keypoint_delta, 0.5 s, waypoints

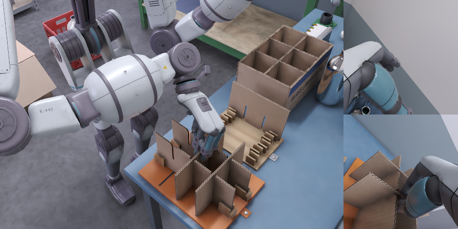R 46 733 531, -18 93 -31, 60 -15 -78, 0, tips 20 49 153, 24 68 155, 9 56 78. L 463 442 827, 45 40 -80, -89 9 -45, 119, tips 21 14 152, 30 -130 154, 6 -130 154. Camera 1603, -3 74 68, 100 5 0

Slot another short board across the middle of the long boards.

R500499500500501500500501500t501501499i500498499m500500500 L501501499t500500500
